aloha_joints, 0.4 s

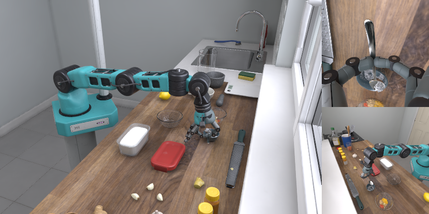R joints -34 74 14 -17 80 172, 603 430 61, 13 15 -98, -52 -83 -19, 0, tips 0 -9 108, 19 83 111, 0 4 109, -19 81 112. Camera 1345 -89 674, -81 35 -47, 40 92 -1
[-0.590, 1.292, 0.247, -0.290, 1.403, 3.008, 0.00, 0.000, -0.009, 0.108, 0.019, 0.083, 0.111, 0.000, 0.004, 0.109, -0.019, 0.081, 0.112]

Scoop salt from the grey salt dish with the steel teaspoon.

[-0.585, 1.110, 0.552, -0.196, 1.281, 2.901, 0.00, 0.000, -0.005, 0.106, 0.019, 0.083, 0.112, 0.000, -0.001, 0.106, -0.019, 0.081, 0.113]
